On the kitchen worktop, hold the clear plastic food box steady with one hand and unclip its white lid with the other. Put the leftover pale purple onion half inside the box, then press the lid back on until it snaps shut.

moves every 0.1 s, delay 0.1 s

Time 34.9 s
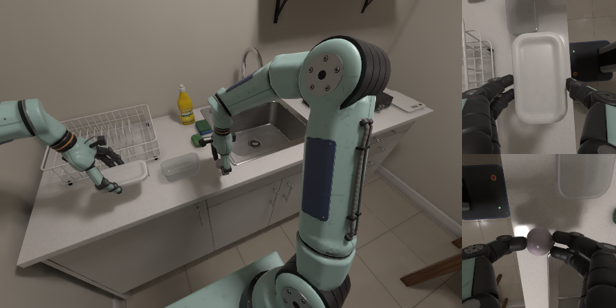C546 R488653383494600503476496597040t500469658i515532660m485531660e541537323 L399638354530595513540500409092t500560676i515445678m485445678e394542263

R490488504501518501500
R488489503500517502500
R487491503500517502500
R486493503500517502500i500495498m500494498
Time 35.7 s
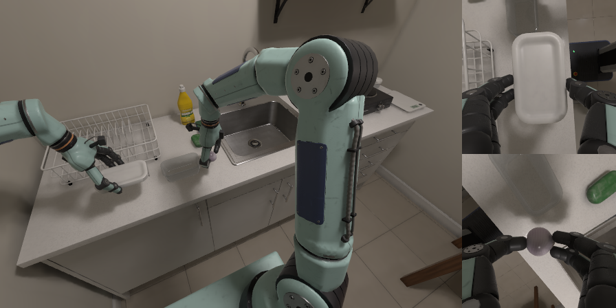C546 R476646385492599508529495596040t500469658i515531660m485531660e534536321 L399638354530595513540500409092t500560676i515445678m485445678e394542263

R479500501501517502500
R478500501500518502500
R478501501500518502500
R478501501501517502500
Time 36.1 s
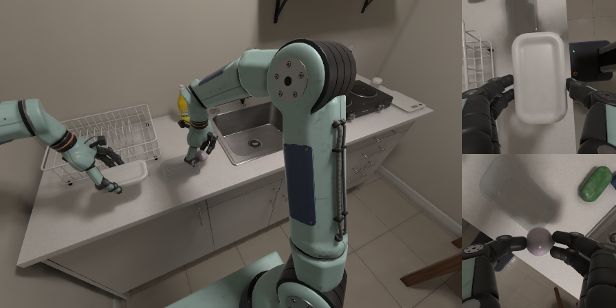C546 R466647386491599510553496584040t500469658i515531660m485531660e526537321 L399638354530595513540500409092t500560676i515445678m485445678e394542263

R479501500501517502500
R479500500500517502500
R478501501500517502500
R478501502501517502500
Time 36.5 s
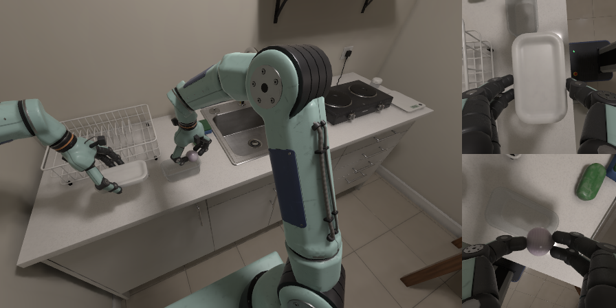C546 R457647386492599513573497568040t500469658i515531660m485531660e518539320 L399638354530595513540500409092t500560676i515445678m485445678e394542263

R479501501501517502500
R480500500501517502500
R481500501501515502500
R486500501500512502500
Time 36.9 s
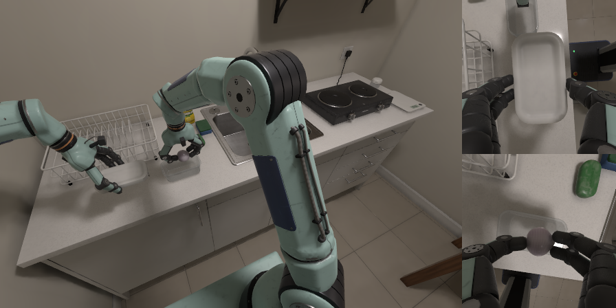C546 R448647387493599516588499548040t500469658i515531660m485531660e509540318 L399638354530595513540500409092t500560676i515445678m485445678e394542263

R490500500500508501500
hold
R498500500501501500500
hold
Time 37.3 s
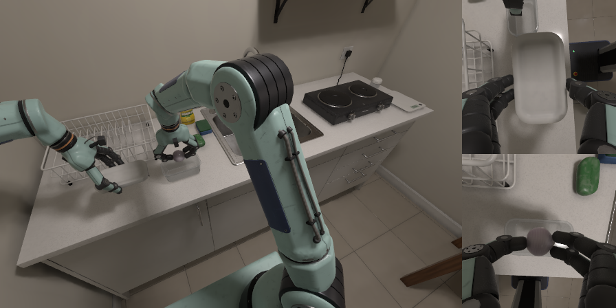C546 R446647387493598516591500541040t500469658i515531660m485531660e507541318 L399638354530595513540500409092t500560676i515445678m485445678e394542263

hold
R501511500
R501522499499500500500
R501527499
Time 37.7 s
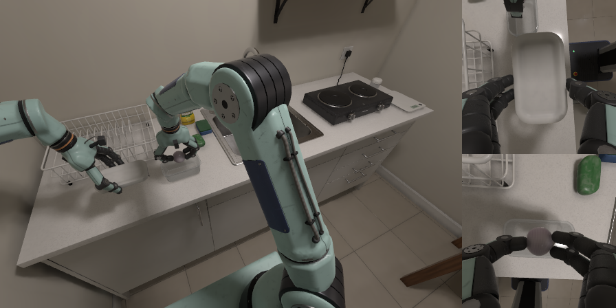C546 R446652387493598516591500541039t500469658i515530660m485531660e505542319 L399638354530595513540500409092t500560676i515445678m485445678e394542263

R501525499
R501520499
R500515500500501500500t500503499m500496498
R500509500t500501500i500499500m500498500
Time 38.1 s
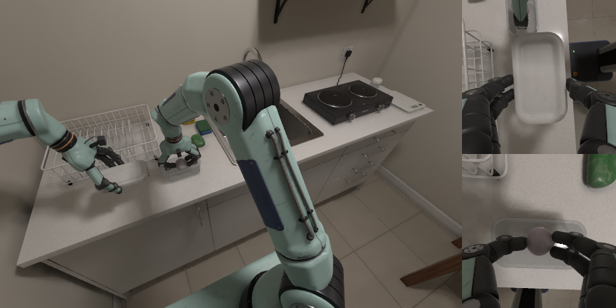C546 R446660386493599516591500541039t500469658i515530660m485531660e503545321 L399638354530595513540500409092t500560676i515445678m485445678e394542263

Rt500499500i500501500m500501500
hold
Rt500499500i500501500m500501500
Rt500499500i500501500m500502500
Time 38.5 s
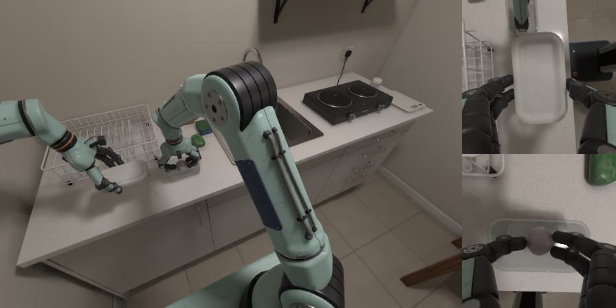C546 R446662386493599516592500540041t500468659i515532660m485532660e502545321 L399638354530595513540500409092t500560676i515445678m485445678e394542263

Rt500498500i500502500m500502500
Rm500502500
Rt500498500
hold
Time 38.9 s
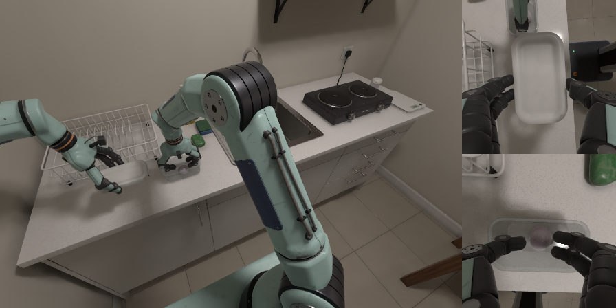C546 R446662386493599516592500540045t500466659i515533660m485533661e502545321 L399638354530595513540500409092t500560676i515445678m485445678e394542263

hold
hold
R500498500
R500491500
R500482500
